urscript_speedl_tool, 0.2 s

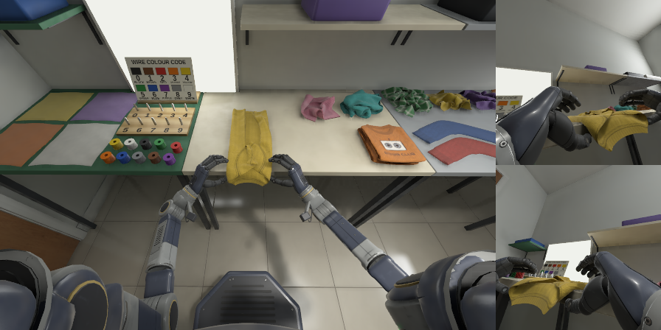R 91 550 406, -82 27 51, 0 -88 47, 60, tips 15 10 125, 21 85 126, 4 85 125, -12 85 122, -27 87 109. L -88 554 406, 82 27 51, 0 88 -47, 60, tips 15 -10 124, 21 -84 126, 4 -85 125, -13 -85 122, -28 -87 109. Base. Head 0 52. Camera 1325, 0 79 61, 100 0 0

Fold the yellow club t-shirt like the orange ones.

speedl(in_tool([0.026, 0.006, 0.041, 0.00, 0.00, 0.00]), a=5) # right
rq_move(95) # right
set_thumb([0.000, 0.000, 0.000]) # right
set_index([0.000, 0.000, 0.000]) # right
set_middle([0.000, 0.000, 0.000]) # right
set_ring([0.000, 0.000, 0.000]) # right
set_little([0.000, 0.000, 0.000]) # right
speedl(in_tool([0.028, -0.001, 0.037, 0.00, 0.00, 0.00]), a=5) # left
rq_move(97) # left
set_thumb([0.000, 0.000, 0.000]) # left
set_index([0.000, 0.000, 0.000]) # left
set_middle([0.000, 0.000, 0.000]) # left
set_ring([0.000, 0.000, 0.000]) # left
set_little([0.000, 0.000, 0.000]) # left
set_base([0.000, 0.000, 0.00])
set_head([0.00, 0.00])
